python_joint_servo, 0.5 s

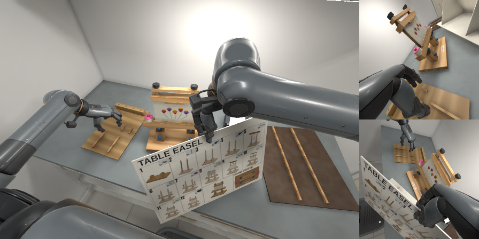R joints 76 46 -59 130 85 -93 54, 383 20 324, -33 -30 -90, 64 62 -44, 0, tips 17 40 123, 24 53 124, 6 52 124, -13 50 120. L joints -17 57 16 110 82 -67 -39, 448 450 139, 0 0 -100, -77 64 0, 57, tips 17 -10 124, 27 -83 125, 6 -83 125, -13 -40 66. Torso joints 692. Base. Head 17 49. Camera 125 23 684, 63 19 -75, 29 -96 0
right.servo_j([1.324, 0.799, -1.022, 2.272, 1.486, -1.622, 0.946])
right.gripper.move(0.000)
right.move_thumb(0.017, 0.040, 0.123)
right.move_index(0.024, 0.053, 0.124)
right.move_middle(0.006, 0.052, 0.124)
right.move_ring(-0.013, 0.050, 0.120)
left.servo_j([-0.292, 0.998, 0.271, 1.920, 1.432, -1.177, -0.678])
left.gripper.move(0.057)
left.move_thumb(0.017, -0.010, 0.124)
left.move_index(0.027, -0.083, 0.125)
left.move_middle(0.006, -0.083, 0.125)
left.move_ring(-0.013, -0.040, 0.066)
torso.move(0.692)
base.move(0.000, 0.000, 0.000)
head.move(0.296, 0.855)

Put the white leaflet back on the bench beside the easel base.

right.servo_j([1.379, 0.689, -1.071, 2.236, 1.443, -1.666, 1.282])
right.move_thumb(0.024, 0.081, 0.096)
right.move_index(0.022, 0.029, 0.110)
right.move_middle(0.006, 0.039, 0.117)
right.move_ring(-0.012, 0.044, 0.118)
left.servo_j([-0.293, 0.998, 0.271, 1.921, 1.432, -1.177, -0.678])
left.gripper.move(0.056)
left.move_index(0.027, -0.082, 0.125)
